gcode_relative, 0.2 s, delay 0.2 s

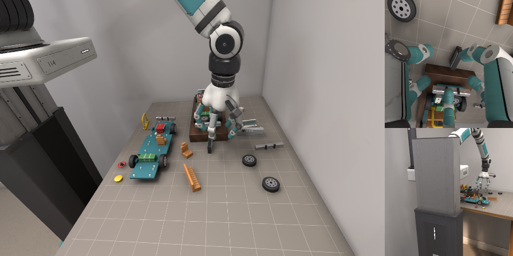R 614 -95 95, -11 9 -99, -74 66 14, 70, tips 0 -49 147, 38 -12 147, 23 32 147, -24 33 147, -38 -12 147. Base. Camera 571 -560 406, -6 84 -55, 99 0 -11

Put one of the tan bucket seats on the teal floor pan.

G91 G1 X29.1 Y-21.9 Z-17.8 A-1.6 B-1.8 C-1.3 S54.7
M100 (thumb) 0.0 -1.9 -1.0
M100 (index) -3.7 1.3 -1.5
M100 (middle) -2.3 -2.1 -1.5
M100 (ring) 2.8 -4.2 -1.5
M100 (little) 3.6 1.5 -1.5
